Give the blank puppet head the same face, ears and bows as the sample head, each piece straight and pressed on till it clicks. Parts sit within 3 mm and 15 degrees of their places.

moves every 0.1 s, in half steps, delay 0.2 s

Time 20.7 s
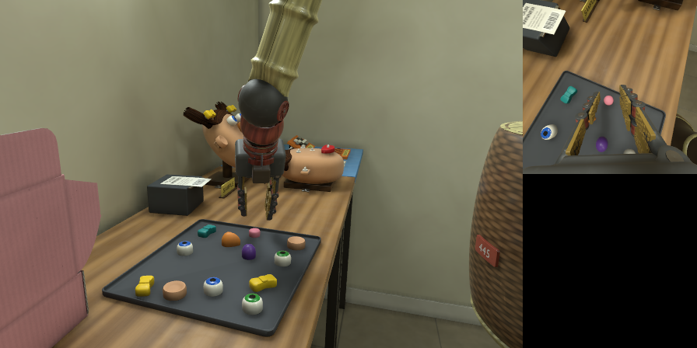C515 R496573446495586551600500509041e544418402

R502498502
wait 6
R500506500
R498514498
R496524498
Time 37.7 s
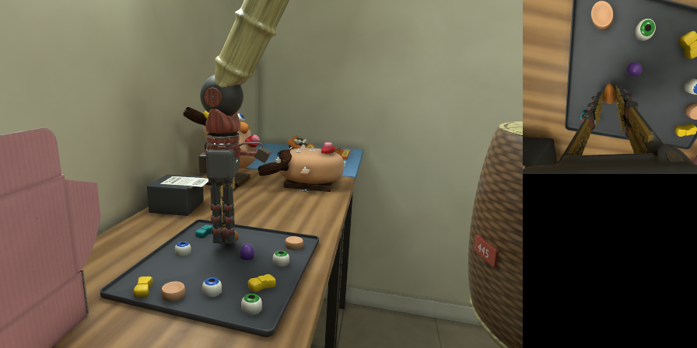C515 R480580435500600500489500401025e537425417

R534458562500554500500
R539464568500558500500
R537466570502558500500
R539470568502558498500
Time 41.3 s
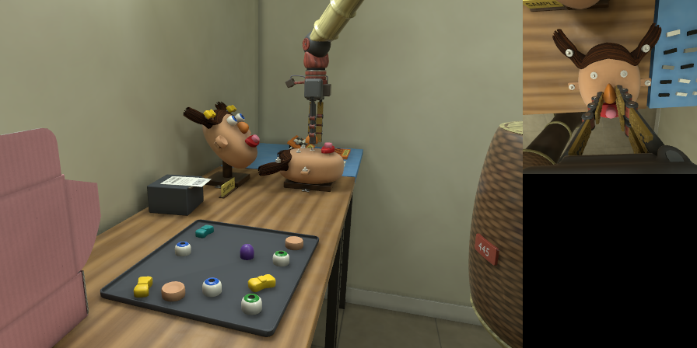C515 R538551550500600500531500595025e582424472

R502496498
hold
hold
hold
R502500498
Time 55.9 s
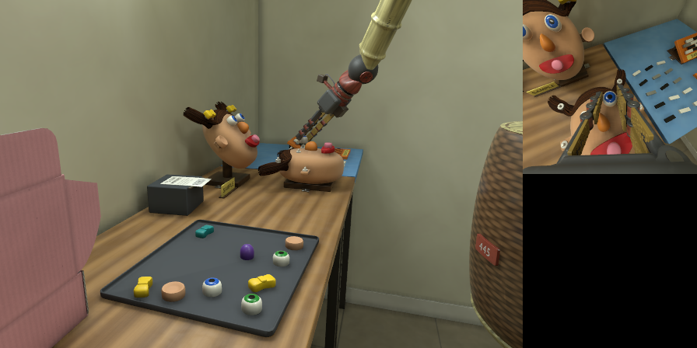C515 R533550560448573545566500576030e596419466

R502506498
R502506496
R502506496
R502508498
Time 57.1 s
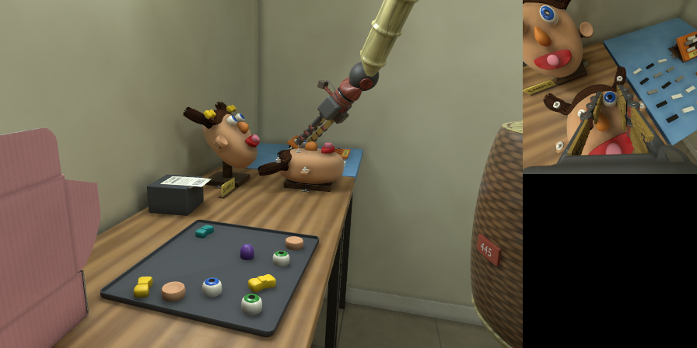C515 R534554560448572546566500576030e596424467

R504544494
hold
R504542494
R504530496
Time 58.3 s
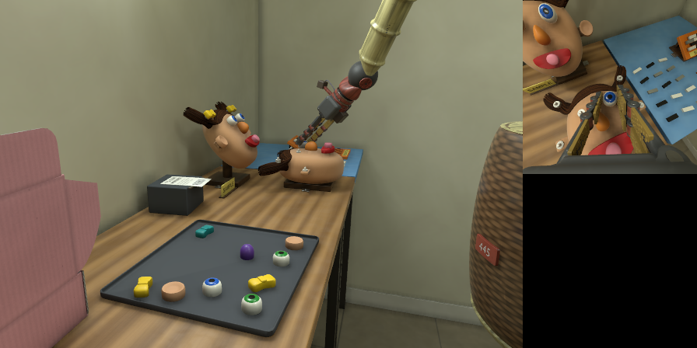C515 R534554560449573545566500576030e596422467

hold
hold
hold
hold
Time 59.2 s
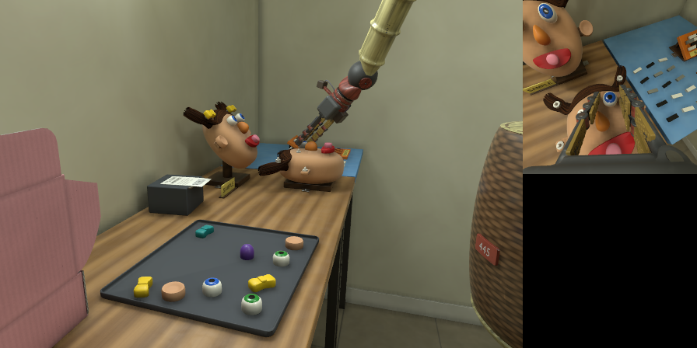C515 R533554560449573544565500576040e596422467

R501470492
R492460468500492500500
R482464439500486500508
R472472412498478500500
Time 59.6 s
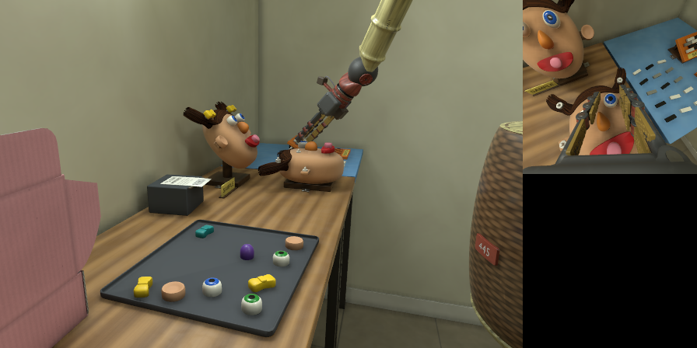C515 R533551559448573544565500576040e596420466

R464486386498472498500
R460498378498470496500
R460502376498468496500
R460506376498468498500
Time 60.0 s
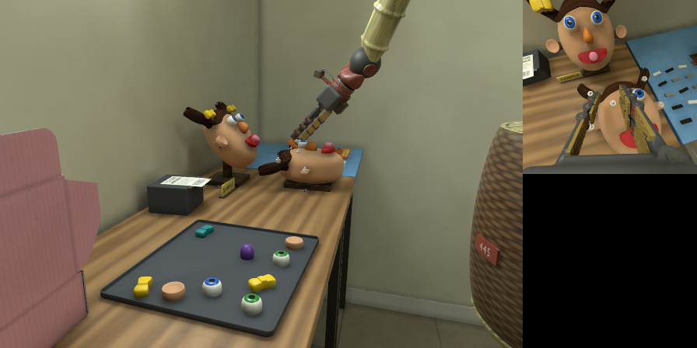C515 R527546539443574535551500586040e596412459

R460506376498468498500
R462508376498468498500
R462508376498468498500
R460510374498468498500
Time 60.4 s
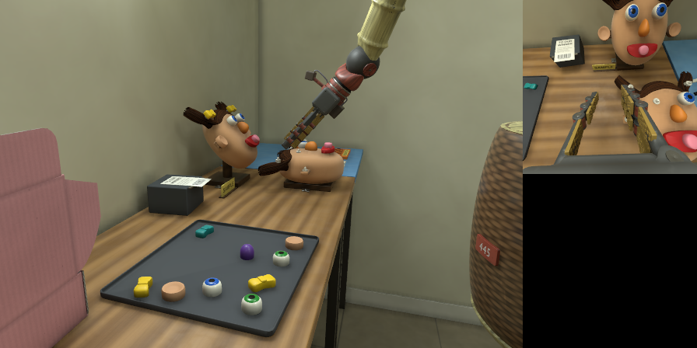C515 R518548513438576521531499595048e592408450

R460510374498468496500
R462512376498468496500
R462512376498468498500
R462514376498468498500
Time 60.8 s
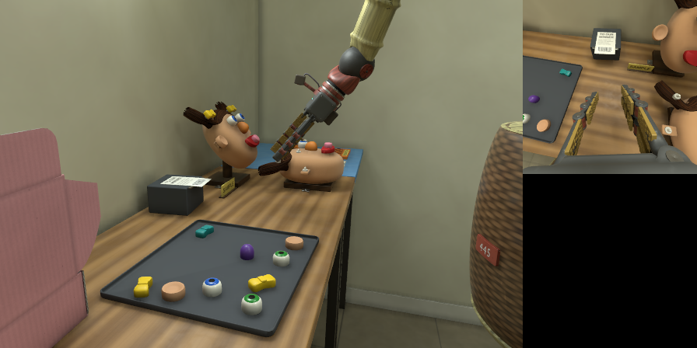C515 R510550487437578506509499600048e587406443

R462514376498468498500
R462516378500468498500
R462516378500470498500
R462516378500470498500
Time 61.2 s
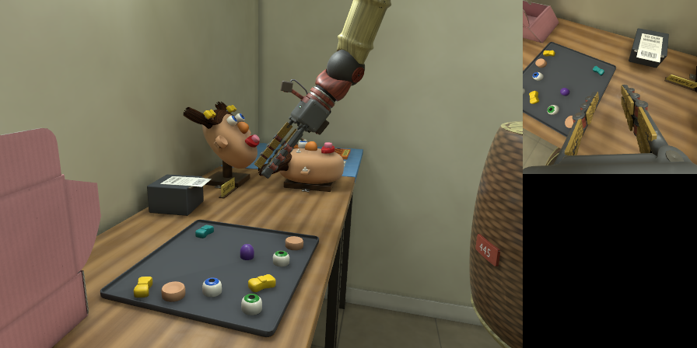C515 R500555458440579490483500599048e578406433

R462516378500468496500
R462518380500468496500
R462520380500470498500
R464522380500470498500
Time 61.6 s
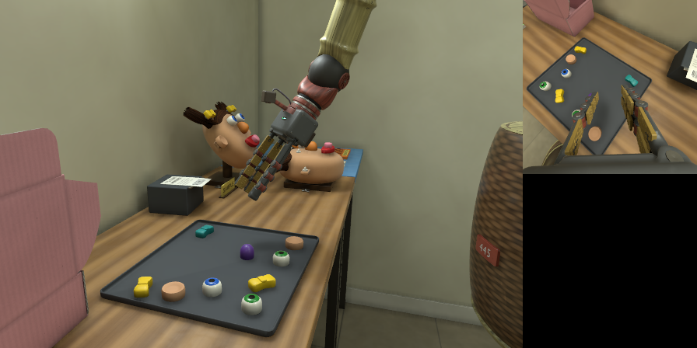C515 R492559432446581477461500592048e569408424

R464522380500470498500
R464524386500472500500
R469526396500474500500
R476526413500478500500
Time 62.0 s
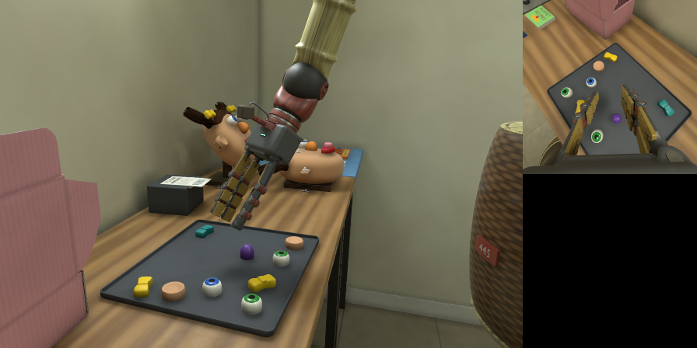C515 R485564410453582468444500583048e561411416

R480524433500482500500
R487520457500488500500
R494516476500494500500
R499508492
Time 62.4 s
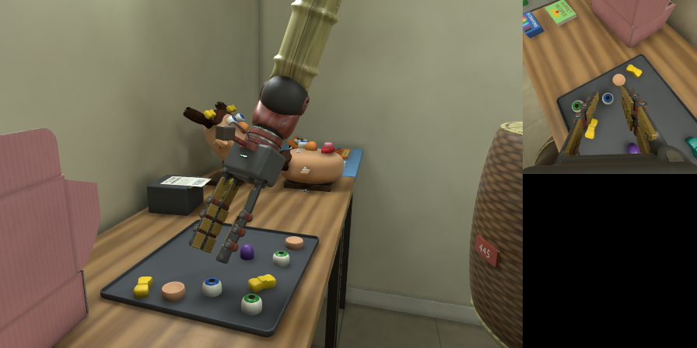C515 R479571392459583462432500573048e551418407

hold
hold
R502496500
hold
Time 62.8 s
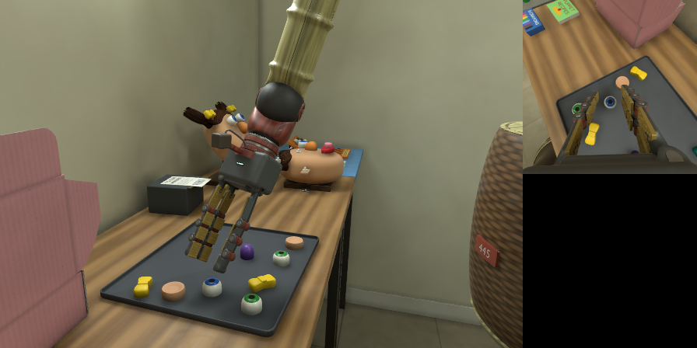C515 R479572391460583461431500573048e551419407

hold
hold
R502498502
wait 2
R502496500
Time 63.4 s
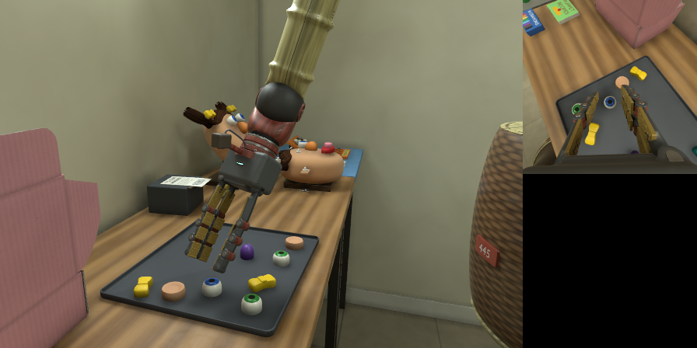C515 R479572391460583461431500573048e551419407

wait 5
R504504502
R506514502
R506526502
R506534500
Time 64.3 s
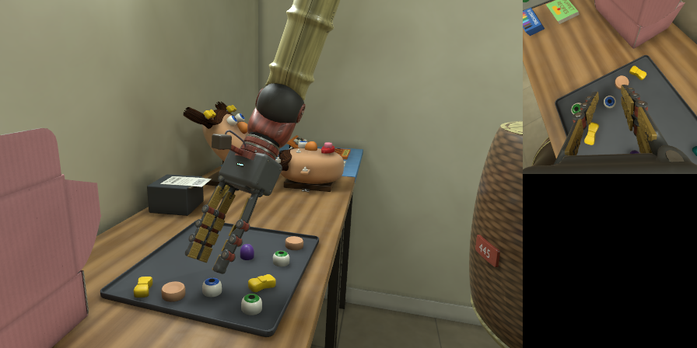C515 R479573391460583461431500573048e550420407

R504534500
R502526500
R504518500
R504510500
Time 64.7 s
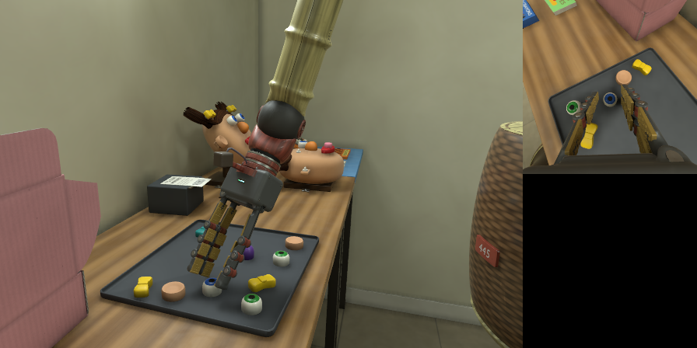C515 R479580391460583461431500573048e548426408

hold
R502500500
hold
hold
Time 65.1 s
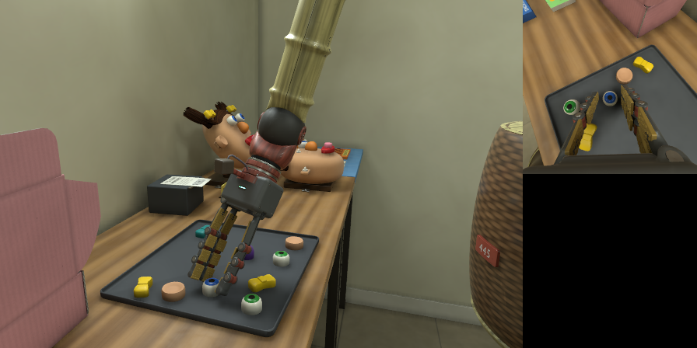C515 R480582391459583461431500573048e548428408

R502498500500500500472
R502496500
hold
hold
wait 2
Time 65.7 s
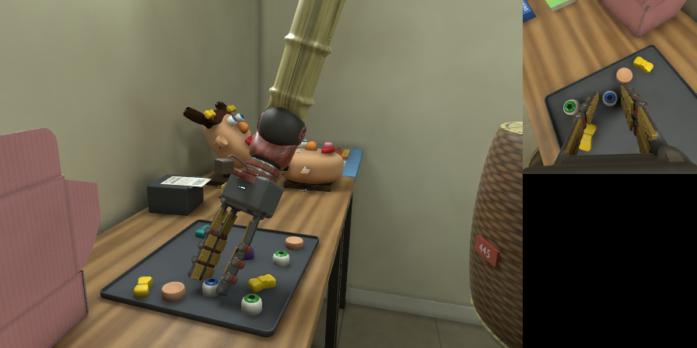C515 R480582391459583462431500573047e548428408

hold
hold
hold
hold
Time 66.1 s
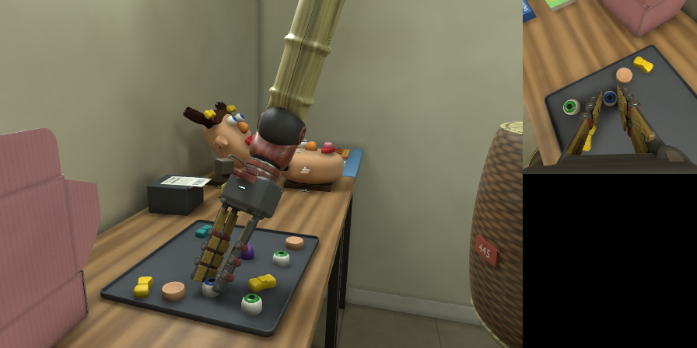C515 R480582391459583462431500573031e548428408

R502482500
R504468504
R510454523500502500500
R519448547500504500500
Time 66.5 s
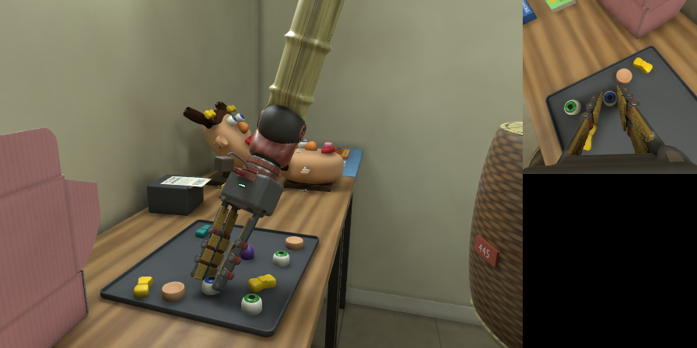C515 R480579391459583462431500573030e549425408

R529448578500506500500
R537454602500510498500
R540460614498512498500
R538464616500512500500
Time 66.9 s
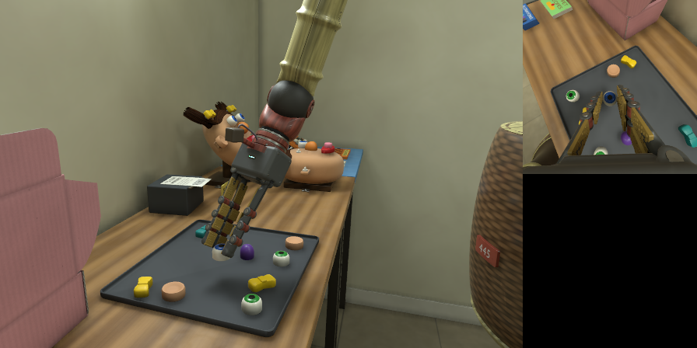C515 R484570404457583463434499575030e554418413

R540466618500512500500
R540468616500512498500
R540470616502512498500
R540472616502512500500
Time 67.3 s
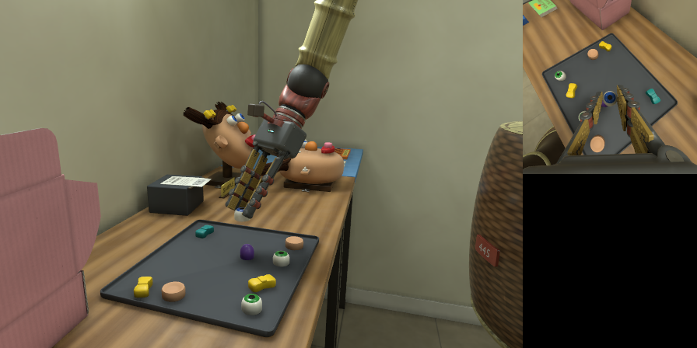C515 R493562432454582467442501582030e565411429

R542472615500512500500
R542474615500512498500
R540474618502512498500
R540476616502512500500
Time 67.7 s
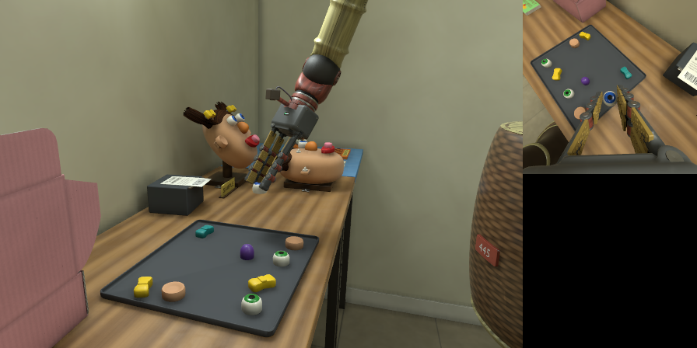C515 R500557454452582470449501586030e571409438

R540476616502512500500
R540476616502512500500
R540476618502512500500
R542478617500512498500
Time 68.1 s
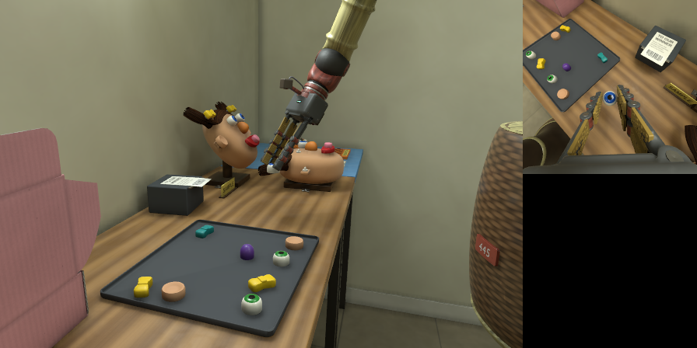C515 R508552480449583475456500590030e579409449

R542480617500512498500
R540482616502514500500
R540482616502514500500
R540484616502512500500
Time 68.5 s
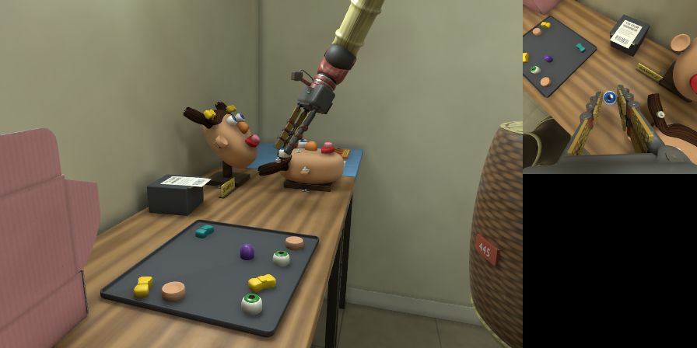C515 R516548506448583479464501593030e587412459

R539488612502512500500
R537494604502512500500
R532498586502510500500
R524502565502508500500
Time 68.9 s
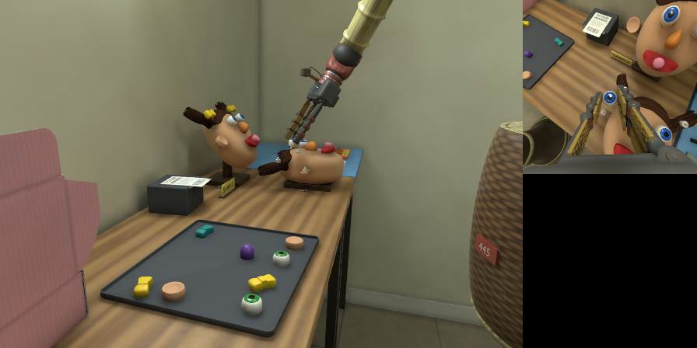C515 R524546534446583484474501596030e594420471

R517506541
R509508521502504500500
R505506508
hold
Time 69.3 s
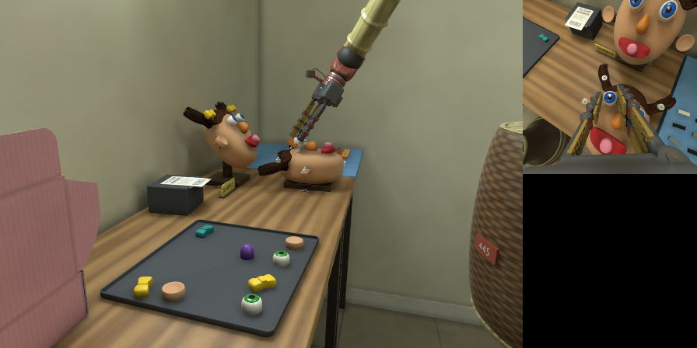C515 R528548545446583487477501597030e596425476

hold
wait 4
R502494496
hold
hold
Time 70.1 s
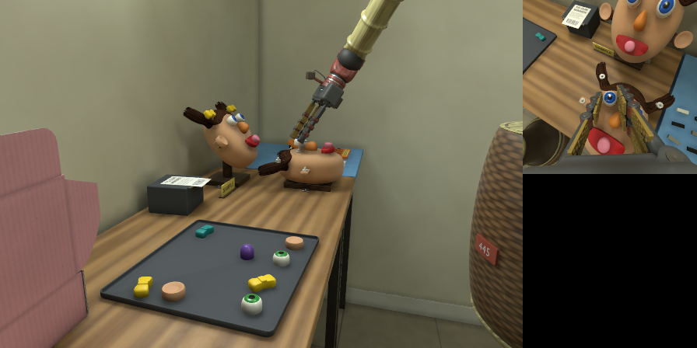C515 R528549545446583488478500598030e596426476

hold
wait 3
R502500496
R502504496
R502506496
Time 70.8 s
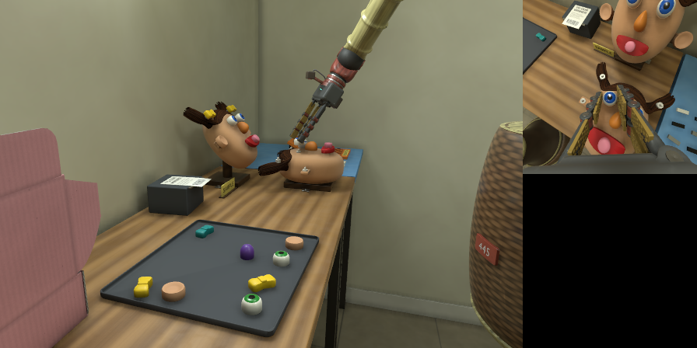C515 R528549545446583488478500598030e596426476

R502506498500500502500
R502506498
R502506498
R502506498
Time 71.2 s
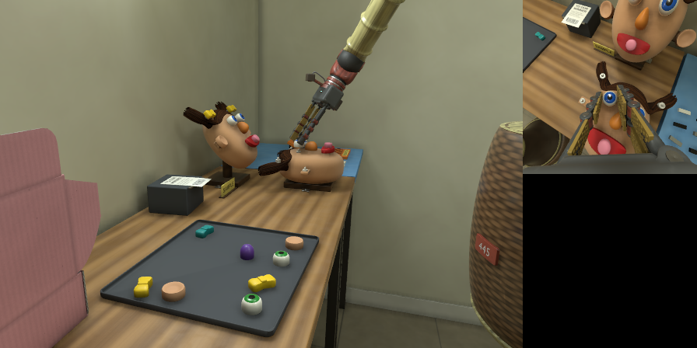C515 R528550545445583487478500598030e596427477

R502506496
R502506496
R502504498
hold
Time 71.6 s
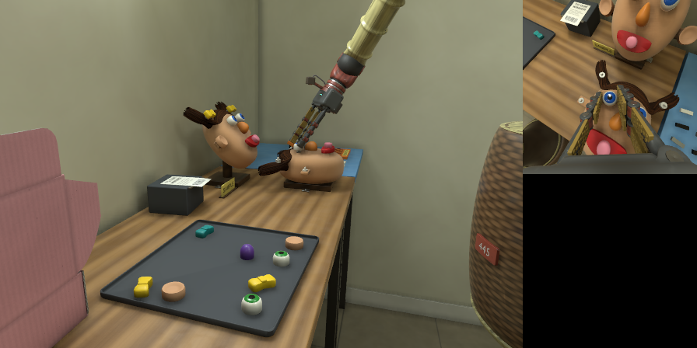C515 R528553545445583487478500598030e596429477

hold
hold
R504506498
R504514498
R506524498
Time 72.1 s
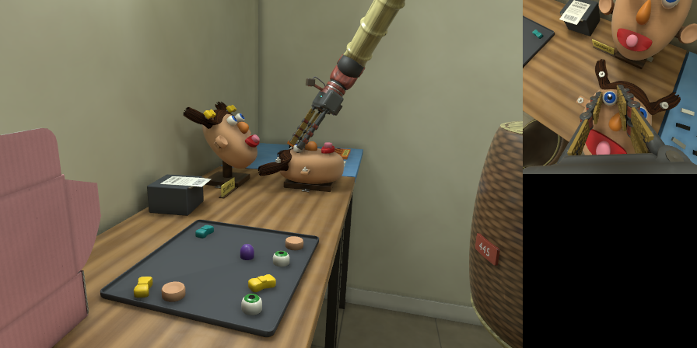C515 R528554545445583488478500598030e596429478

R506532498
R506538498
R506542498
hold
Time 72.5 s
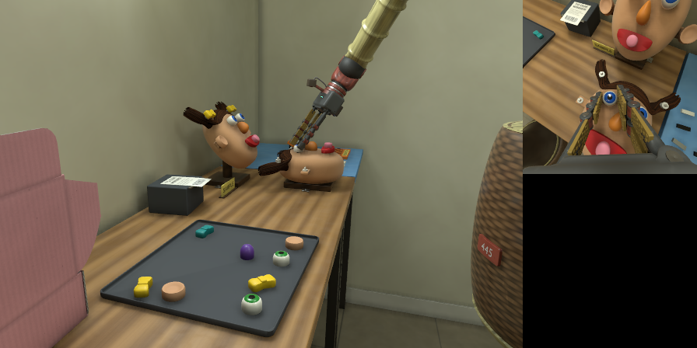C515 R528554545444582487478500597030e596432479

R506540498
R504528498
R502514496
R502502496
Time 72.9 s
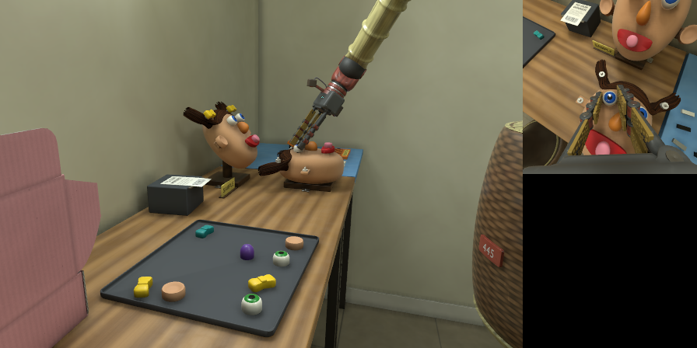C515 R528554545443581487478500597030e596433479

R502492496
R502490496
hold
hold
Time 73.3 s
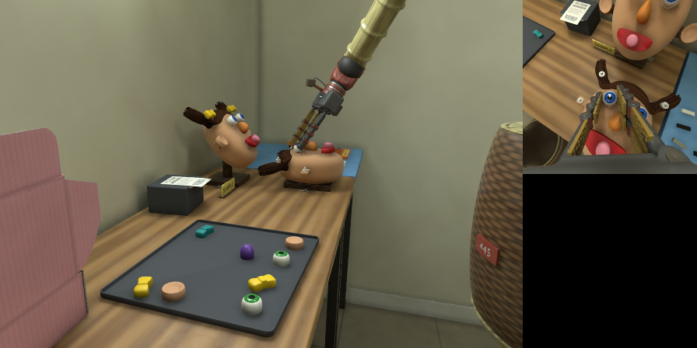C515 R528554545445582487478500597030e596430478

R504492498500500500510
R502496498
hold
hold
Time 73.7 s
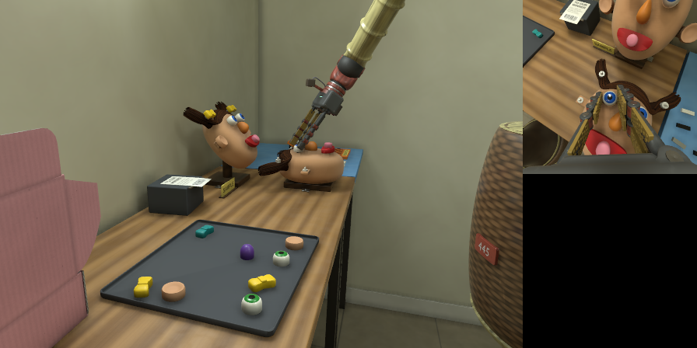C515 R528554545445583487478500598030e596429478

hold
hold
hold
hold
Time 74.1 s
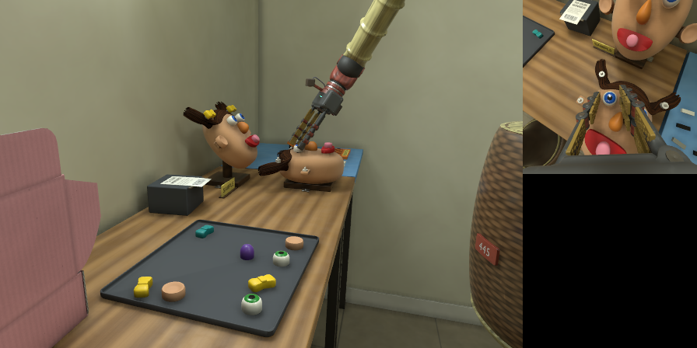C515 R528554545445583487478500598040e596430478

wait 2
R504482498
R504468494
R500460472
R496462442500502500514
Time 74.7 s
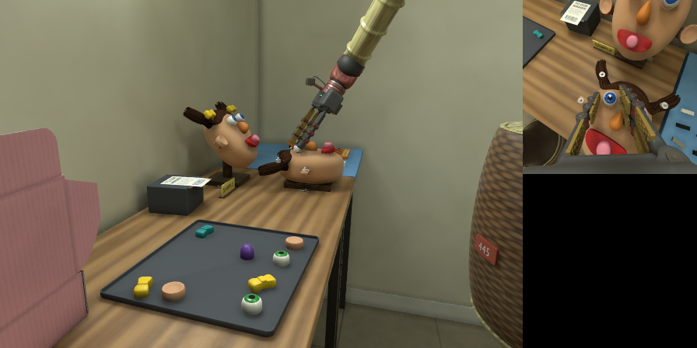C515 R528552545445583487478500598040e596429477

R492474412
R489490389500502500500
R488504377500502500500
R488508379500502500500
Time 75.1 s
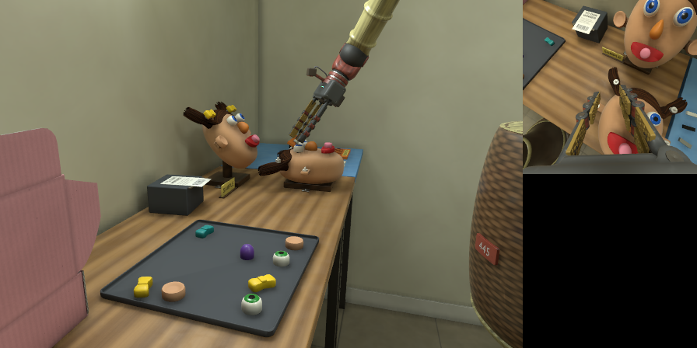C515 R526547528445583489480500598040e595415467

R490512378498502500500
R490514378498502500500
R490518378498502500500
R490520378
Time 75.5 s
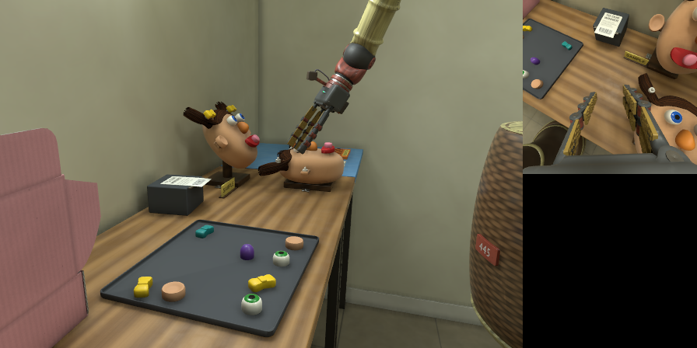C515 R524550502445583490482500598054e592407455

R490520380500502500500
R490522382500502502500
R490524384498502502500
R490526386498502500500
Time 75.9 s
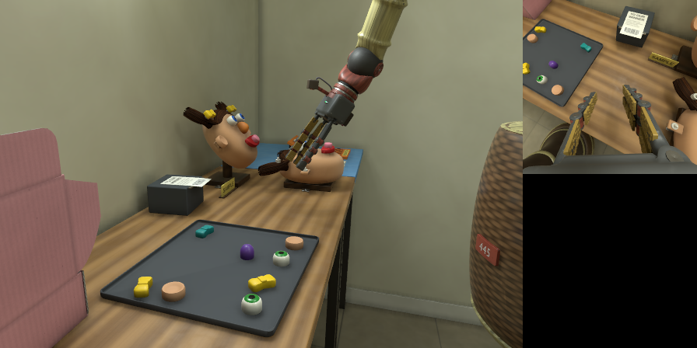C515 R522554479445583491484499599054e590404446

R491526388500502500500e471506456
R491530388e467512458
R491532396498502502500
R494534404
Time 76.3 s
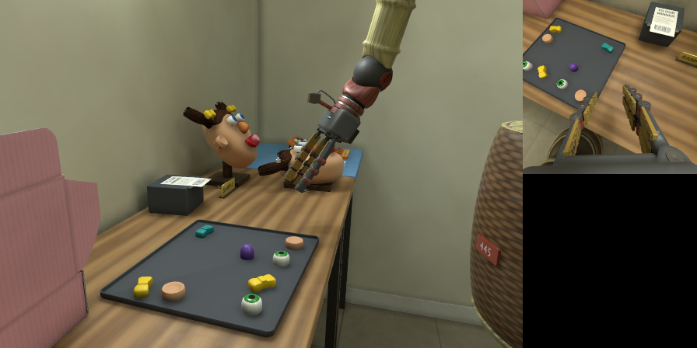C515 R520560455445583492485499599054e586405435

R495528422500502502500
R496528440
R498524464
R499520482498500500500
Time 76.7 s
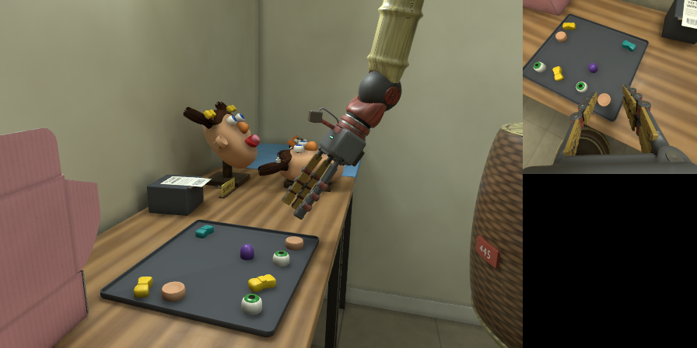C515 R519568436445583493487499599054e581410424

R502510494
hold
hold
hold
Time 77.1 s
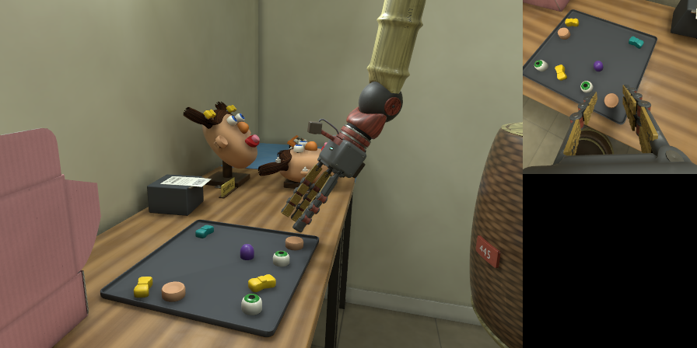C515 R518572433445583493487500599054e579414422

hold
hold
hold
R500504498
R498514500
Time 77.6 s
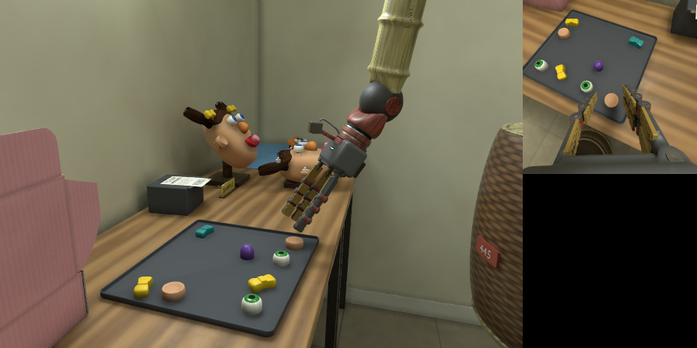C515 R518572433445583493487500599054e579414423

R498526500
R498532502
R502532500
R502526500
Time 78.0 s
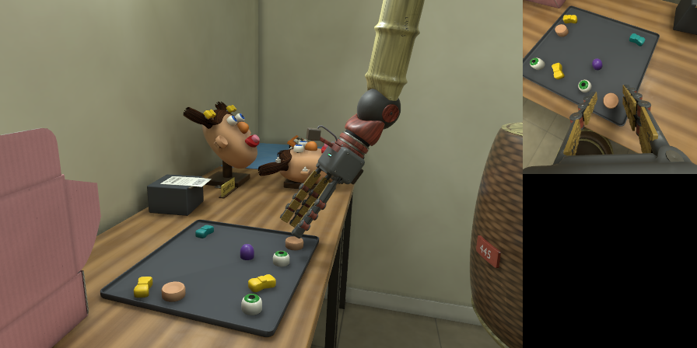C515 R517578433445583492487500599054e577419424

R504518498
R502508498
R502502498
hold
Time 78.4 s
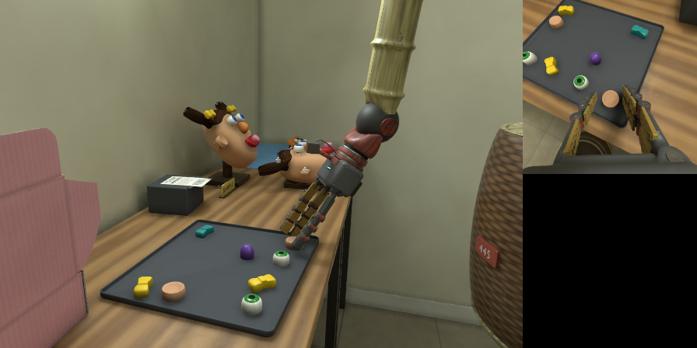C515 R517583434444583492487500599054e576423425

hold
R502498498500500500472
R502496498
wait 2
R504496498
